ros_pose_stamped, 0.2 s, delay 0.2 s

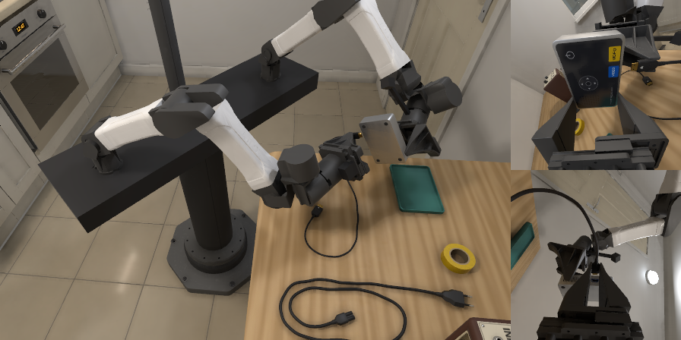R 498 105 165, 4 99 16, -49 -12 86, 14. L 586 134 164, 30 -92 -26, -83 -12 -54, 70. Camera 780 -448 681, -51 47 -72, 69 72 -2
right_pose: {position: {x: 0.4976, y: 0.1054, z: 0.1653}, orientation: {x: -0.149, y: 0.629, z: 0.734, w: 0.209}}
right_gripper: {position: 0.0137}
left_pose: {position: {x: 0.5864, y: 0.1339, z: 0.1641}, orientation: {x: 0.479, y: -0.631, z: 0.577, w: 0.198}}
left_gripper: {position: 0.0696}

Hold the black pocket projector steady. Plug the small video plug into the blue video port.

right_pose: {position: {x: 0.5003, y: 0.1111, z: 0.1722}, orientation: {x: -0.140, y: 0.632, z: 0.733, w: 0.207}}
right_gripper: {position: 0.0037}
left_pose: {position: {x: 0.5826, y: 0.1394, z: 0.1598}, orientation: {x: 0.494, y: -0.623, z: 0.567, w: 0.216}}
left_gripper: {position: 0.0594}
